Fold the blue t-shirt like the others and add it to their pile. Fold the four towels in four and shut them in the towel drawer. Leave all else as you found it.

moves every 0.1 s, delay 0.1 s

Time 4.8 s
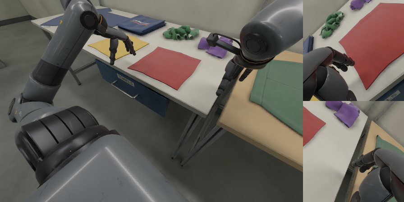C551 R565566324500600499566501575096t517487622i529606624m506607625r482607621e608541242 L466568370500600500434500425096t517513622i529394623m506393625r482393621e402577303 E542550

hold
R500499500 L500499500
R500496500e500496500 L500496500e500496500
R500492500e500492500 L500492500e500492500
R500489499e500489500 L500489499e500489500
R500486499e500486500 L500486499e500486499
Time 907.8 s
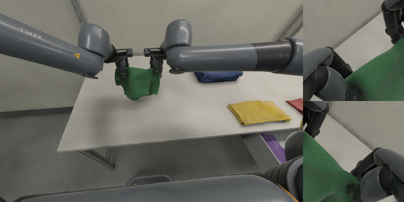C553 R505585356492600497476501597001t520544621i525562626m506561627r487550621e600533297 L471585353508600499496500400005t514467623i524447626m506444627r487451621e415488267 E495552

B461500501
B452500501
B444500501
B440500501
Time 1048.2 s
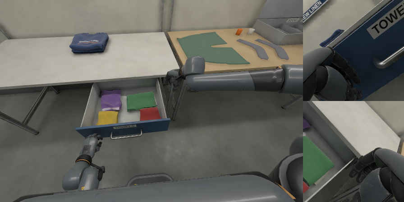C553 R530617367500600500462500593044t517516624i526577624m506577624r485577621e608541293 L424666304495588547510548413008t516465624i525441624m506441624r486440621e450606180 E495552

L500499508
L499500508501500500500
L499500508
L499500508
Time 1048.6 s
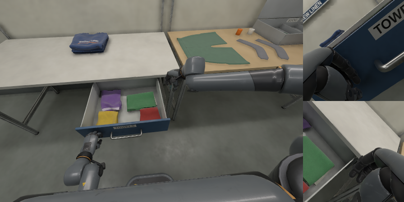C553 R530617367500600500462500593044t517516624i526577624m506577624r485577621e608541293 L423666307495587548510549413008t516465624i525441624m506441624r486440621e449608183 E495552

L499500509
L499500511
L498499513501500500500
L498499515m500498501
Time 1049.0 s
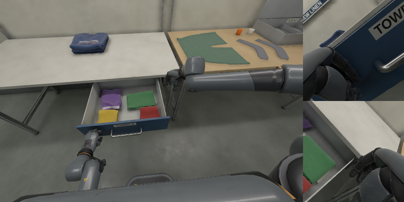C553 R530617367500600500462500593044t517516624i526577624m506577624r485577621e608541293 L423666311495587549510549414007t516465624i525441624m506442624r486440621e449610186 E495552

L498499516
L498499517501500501500m500497501
L498499519
L498499522501500500500m500497501
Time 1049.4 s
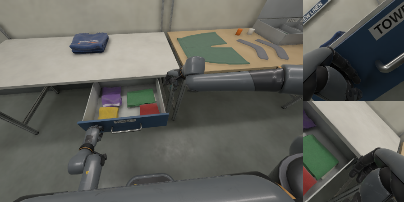C553 R530617367500600500462500593044t517516624i526577624m506577624r485577621e608541293 L422666318494586550510551414007t516465624i525441624m506442624r486440621e449614192 E495552

L497498524501500500500
L497498524502500500500
L497499524m500497501
L498499524501500500500m500496501
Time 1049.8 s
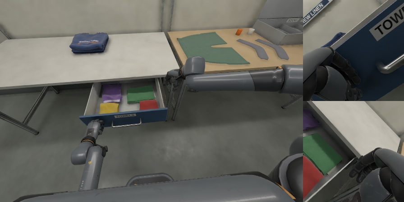C553 R530617367500600500462500593044t517516624i526577624m506577624r485577621e608541293 L421665328494585552510553416008t516465624i525441624m506442625r486440621e448618200 E495552

L497499524501500501500
L497499523501500501500
L497499524501500500500
L497498524502500500500
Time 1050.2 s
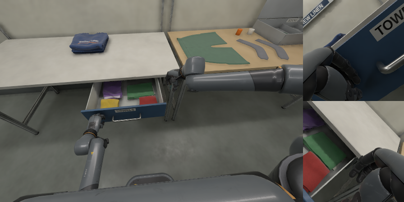C553 R530617367500600500462500593044t517516624i526577624m506577624r485577621e608541293 L420665338494584554510554416007t516465624i525441624m506442624r486440621e447621209 E495552

L497498524m500495501
L497499523501500501500
L497499523501500501500m500494501
L497499523502500500500
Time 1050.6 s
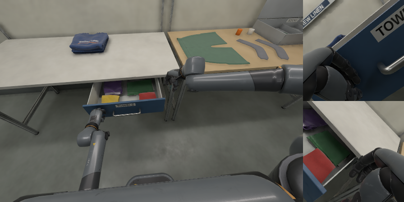C553 R530617367500600500462500593044t517516624i526577624m506577624r485577621e608541293 L418665348493583555510556418007t516465624i525441624m506442624r486440621e446623219 E495552

L497499524m500494502
L497499523501500500500
L497499523502500501500
L497499523m500495502
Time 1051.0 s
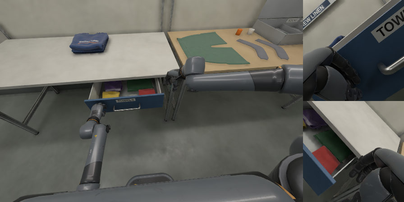C553 R530617367500600500462500593044t517516624i526577624m506577624r485577621e608541293 L417665358494581558510558419008t516465624i525441624m506441624r486440621e444624228 E495552

L497499524501500500500
L497499524501500500500
L497499523502500500500
L497499523
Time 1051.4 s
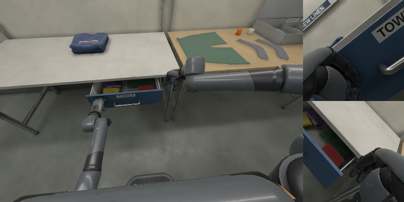C553 R530617367500600500462500593044t517516624i526577624m506577624r485577621e608541293 L416664369494580559510560420008t516465624i525441624m506440625r486440621e443624238 E495552

L497499523501500501500
L497499522501500501500
L497499520
L497500518501499500500m500496502
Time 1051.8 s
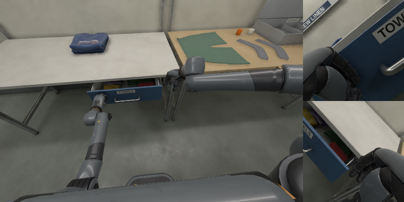C553 R530617367500600500462500593044t517516624i526577624m506577624r485577621e608541293 L415664378493579561509561421008t516465624i525441624m506440625r486440621e442622247 E495552

L497499516502499500500
L498499514
L498499513m500497501
L498500512
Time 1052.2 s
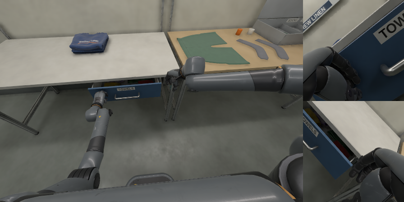C553 R530617367500600500462500593044t517516624i526577624m506577624r485577621e608541293 L414664384493578562510562422008t516465624i525441624m506440625r486440621e441620254 E495552

L498500510501500501500
L498500508
L498500507
Lm500497500
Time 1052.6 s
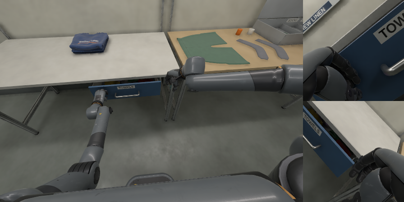C553 R530617367500600500462500593044t517516624i526577624m506577624r485577621e608541293 L414664388492578563509563423008t516465624i525441624m506440625r486440621e441619258 E495552

hold
Lm500498500
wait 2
L500501502m500499501
L499501504
L499501505
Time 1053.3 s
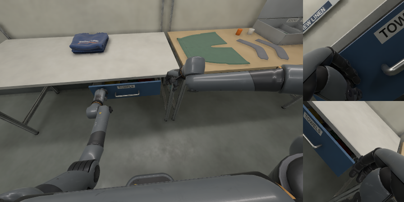C553 R530617367500600500462500593044t517516624i526577624m506577624r485577621e608541293 L414664389492577563509563423008t516465624i525441624m506440625r486440621e440618259 E495552

L499501506
L499501506
L499500505
L499500505
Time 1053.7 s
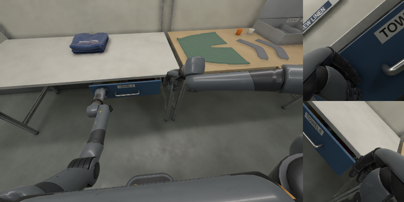C553 R530617367500600500462500593044t517516624i526577624m506577624r485577621e608541293 L413664391492577563509563423008t516465624i525441624m506441625r486440621e440617262 E495552

L499500505
L499500506
L499500506
L499500505
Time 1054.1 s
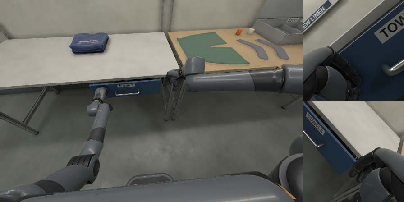C553 R530617367500600500462500593044t517516624i526577624m506577624r485577621e608541293 L413664393492578563509563423008t516465624i525441624m506442625r486440621e440616264 E495552

L499500505
L499500506m500497501
L499500506m500496501
L499500505
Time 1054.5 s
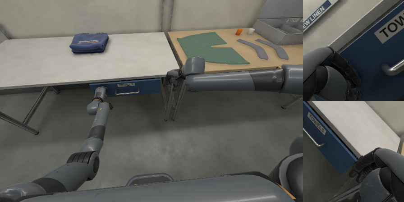C553 R530617367500600500462500593044t517516624i526577624m506577624r485577621e608541293 L413664395492578563509563423008t516465624i525441624m506442625r486440621e439615266 E495552

L499500505
L499500505
L499500504
L499500503
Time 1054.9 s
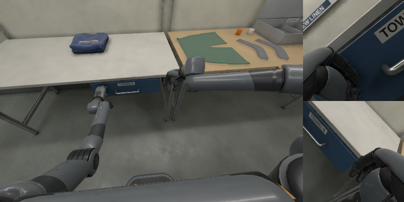C553 R530617367500600500462500593044t517516624i526577624m506577624r485577621e608541293 L413664397492578563509563423008t516465624i525441624m506441625r486440621e439614268 E495552

L499500504
L499500504
L499500504
L498501505m500494502
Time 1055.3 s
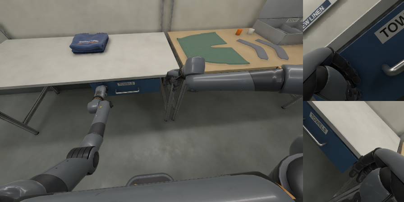C553 R530617367500600500462500593044t517516624i526577624m506577624r485577621e608541293 L413664398492577563509563423007t516465624i525441624m506443624r486440621e439613270 E495552

L498501505
L500501500m500491503
hold
Lm500491503
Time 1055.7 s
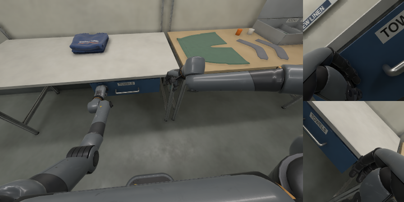C553 R530617367500600500462500593044t517516624i526577624m506577624r485577621e608541293 L413664397492577563509563423007t516465624i525441624m506442624r486440621e439613269 E495552

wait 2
Lm500492503
Rt500496500i500505500m500505500r500504500 L500500501t500504500i500496501m500487503r500496500
Rt500490500i501510500m500510500r499510500 L500499498t500510500i501490501m500480502r499490500
R500501499t500485500i501515500m500515500r499515500 L501499494499500500500t500515499i501485500m500478500r499490500
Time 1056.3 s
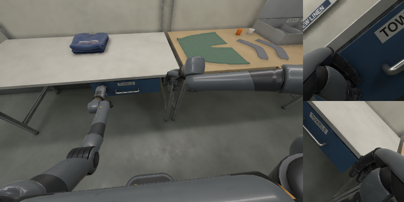C553 R530617367500600500462500593048t517515624i526579624m506579624r485579621e608541293 L413665397492578563509563423012t516467624i525439625m506439625r486438621e439614268 E495552

R501501498t500483500i502517500m500517500r499515500 L502497491t500518500i502483500m500473499r499487500
R501501498t500482499i501514501m500517500r499516500 L503497487t500518500i502482500m500470498r499484500
R501501498500501500500t500485498i501511500m500515500r499514500 L503498484499501499500t500518500i502482500m500465495r498479500
R501502497i501508498 L503499482498501499500t500518500i502483500m500469494r498479500
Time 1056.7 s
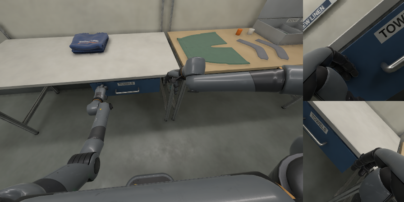C553 R530617366500600500463500593090t517493623i528600625m506600625r483599621e609541292 L413664392492578562510563423058t516488624i527418625m506408623r485421621e440618261 E495552

R501501497r500505500 L503499481t500518499i502483499m500489500r498481500
R501501497 L504498481499500500500t501517498i501488499m500499504r499487500
R501501498 L503498482i501492499m500505505r499491500
R501501498500501500500 L502497482499500500500i501495499m500503503r499494499
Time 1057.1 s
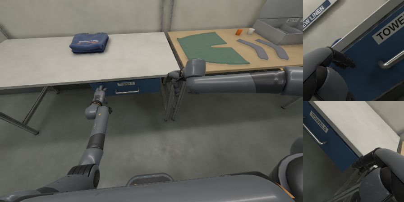C553 R530618365500600500463500593096t517488622i529602625m506607625r482607621e609541292 L414663384493579560510561421096t517510623i529398624m506390623r482398622e442621252 E495552

R501501497 L502498482498500500500
R501501497 L502497482498500499500m500501500
R501501497 L501497482498500499500
R501501497500501500500 L501497482497501500500
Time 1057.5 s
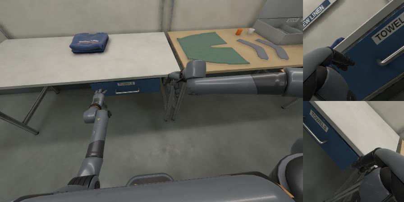C553 R531619364500600500464500593096t517487622i529602625m506607625r482607621e610542291 L415662375493581558510559420096t517513622i529394623m506392625r482393621e443623244 E495552

R501501497 L501496483497501500500
R501501497 L501496483497500499500
R501502497 L501495482497500499500
R501502497 L501494482497500500500
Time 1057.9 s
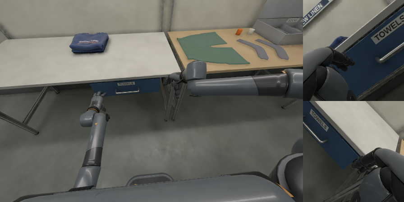C553 R531619362500600500465500594096t517487622i529602625m506607625r482607621e611542290 L415660368494583555510555417096t517513622i529394623m506393625r482393621e443624236 E495552

R502501497500501500500 L501494483497500500500
R502500497 L501494483497500500500e495500483
R501501496 L501494482497500500500e490500481
R500501496 L501494482497500499500e487499481
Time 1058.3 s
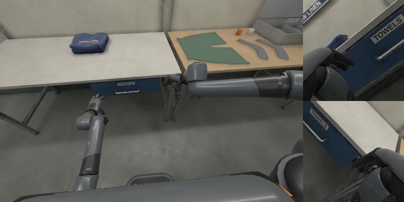C553 R532620361500600500466500594096t517487622i529602625m506607625r482607621e611542289 L416657360494586551510551415096t517513622i529394623m506393625r482393621e441624228 E495552

R501501497 L501493483497500499500e486498482
R501501497500501500500 L501493483497501499500e485497482
R501502496 L501493483497501499500e484496482
R502501496 L501492483497500500500e483495482
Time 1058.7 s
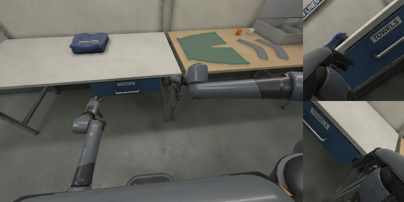C553 R532620359500600500467500594096t517487622i529602625m506607625r482607621e612542288 L416654352495588547511547413096t517513622i529394623m506393625r482393621e435623220 E495552

R502501496 L501492483497500500500e484495483
R501501497 L501492483e489495484
R501501497500501500500 L501492485498500499500e493496486
R501501497 L501493487497500499500e496497490
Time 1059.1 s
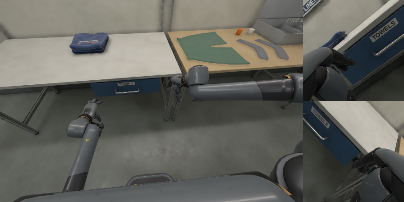C553 R533621358500600500467500594096t517487622i529602625m506607625r482607621e613542288 L417650344495590544511544411096t517513622i529394623m506393625r482393621e430621213 E495552

R501500498 L500495491
L500496494
R500500500 L500498497
hold
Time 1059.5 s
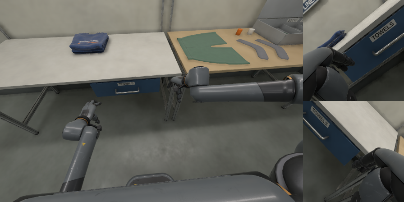C553 R533621357500600500468500595096t517487622i529602625m506607625r482607621e613542287 L417648341496591542511542410096t517513622i529394623m506393625r482393621e429620211 E495552

hold
hold
hold
hold
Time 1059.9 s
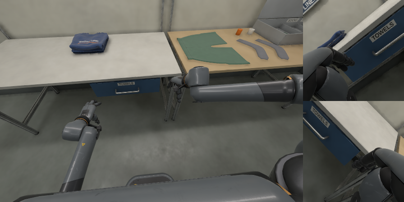C553 R533621357500600500467500595096t517487622i529602625m506607625r482607621e613542287 L417648341496591542511542410096t517513622i529394623m506393625r482393621e429620211 E495552

hold
hold
hold
hold
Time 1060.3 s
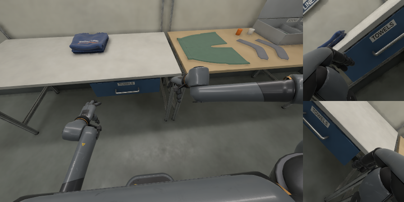C553 R533621357500600500467500595096t517487622i529602625m506607625r482607621e613542287 L417648341496591542511542410096t517513622i529394623m506393625r482393621e429620211 E495552

done
